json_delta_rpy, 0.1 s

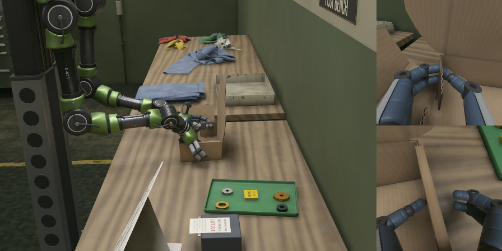R 562 -118 17, 59 -26 -76, -16 -97 21, 48, tips 0 -33 130, 12 31 131, -12 31 131. L 573 142 62, 94 15 -29, 15 -99 -3, 0, tips 0 10 145, 12 -5 138, -12 -4 138. Base. Camera 572 -1882 819, -4 94 -35, 100 3 -5

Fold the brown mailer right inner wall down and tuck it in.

{"right": {"position": {"x": -0.2, "y": 0.2, "z": -0.9}, "grip": 0.37}, "left": {"position": {"x": -0.4, "y": 0.2, "z": 0.2}}}
